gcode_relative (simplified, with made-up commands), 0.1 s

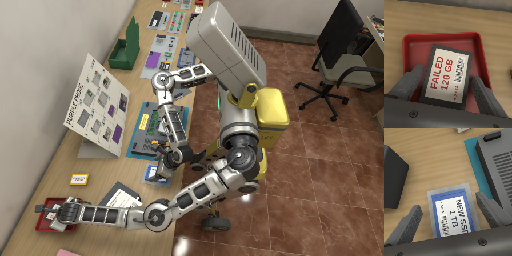R 354 126 61, 58 -8 -81, -13 -99 0, 88. L 696 316 18, 57 -16 -81, -28 -96 0, 79. Base. Camera 236 531 951, -4 -58 -82, -100 -2 6

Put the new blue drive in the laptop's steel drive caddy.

T1 G91 G1 X-0.2 Y0.2 Z-6.7
T2 G91 G1 X0.0 Y0.0 Z0.0 A0.0 B0.0 C0.0 S83.6
